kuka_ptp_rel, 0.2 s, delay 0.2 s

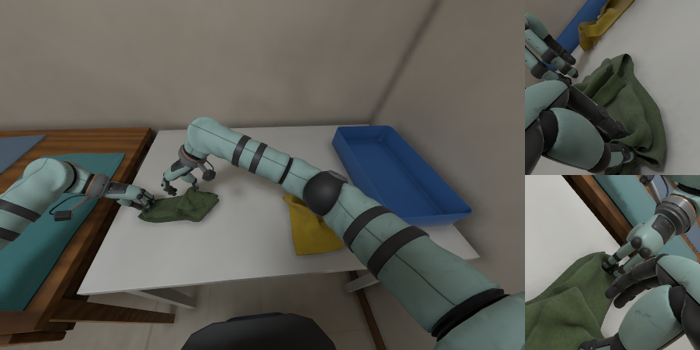R joints 84 6 -49 64 101 -84 -6, 502 180 79, 0 0 -100, -6 100 0, 47, tips 13 10 105, 18 69 105, 3 69 105. L joints 36 66 -21 90 139 -88 -46, 488 300 25, 2 -19 -98, -9 98 -19, 0, tips 12 -29 105, 18 -41 105, 2 -39 105. Torso joints 180. Base. Head -6 37. Camera 188 -5 493, 65 -8 -76, -10 -100 2

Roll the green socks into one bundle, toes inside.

R: PTP_REL {A1 -1.44, A2 4.87, A3 -1.21, A4 8.13, A5 -4.54, A6 0.79, A7 11.94}
L: PTP_REL {A1 9.74, A2 -0.67, A3 -6.85, A4 5.17, A5 -5.35, A6 -2.12, A7 12.92}
